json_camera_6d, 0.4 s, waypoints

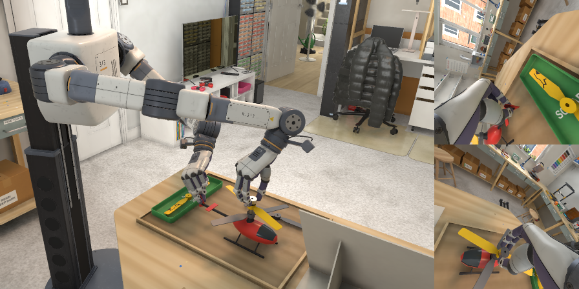R 93 141 1010, -3 91 42, -87 18 -47, 20, tips 16 28 125, 25 63 126, 6 64 126, -10 43 56, -22 42 51. L -48 160 1134, 30 95 4, 61 -22 76, 0, tips 15 -40 124, 17 -52 125, 6 -45 62, -10 -43 56, -22 -41 51. Base. Camera 1521, 3 -91 -42
{"right": {"position": [0.093, 0.141, 1.010], "rotation": [0.498, 0.376, -0.782, -0.867, 0.180, -0.465], "gripper": 0.020, "thumb": [0.016, 0.028, 0.125], "index": [0.025, 0.063, 0.126], "middle": [0.006, 0.064, 0.126], "ring": [-0.010, 0.043, 0.056], "little": [-0.022, 0.042, 0.051]}, "left": {"position": [-0.048, 0.160, 1.134], "rotation": [-0.732, 0.209, 0.649, 0.610, -0.222, 0.760], "gripper": 0.000, "thumb": [0.015, -0.040, 0.124], "index": [0.017, -0.052, 0.125], "middle": [0.006, -0.045, 0.062], "ring": [-0.010, -0.043, 0.056], "little": [-0.022, -0.041, 0.051]}, "base": [0.000, 0.000, 0.000]}

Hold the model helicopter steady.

{"right": {"position": [0.093, 0.142, 1.010], "rotation": [0.943, 0.161, -0.291, -0.332, 0.382, -0.863], "gripper": 0.031, "thumb": [0.016, 0.024, 0.125], "index": [0.023, 0.070, 0.126], "middle": [0.006, 0.070, 0.125], "ring": [-0.010, 0.040, 0.062], "little": [-0.021, 0.040, 0.055]}, "left": {"position": [-0.048, 0.160, 1.134], "rotation": [-0.732, 0.209, 0.649, 0.610, -0.223, 0.760], "gripper": 0.000, "thumb": [0.016, -0.051, 0.120], "index": [0.018, -0.041, 0.121], "middle": [0.006, -0.045, 0.063], "ring": [-0.010, -0.044, 0.056], "little": [-0.021, -0.040, 0.052]}, "base": [0.000, 0.000, 0.000]}
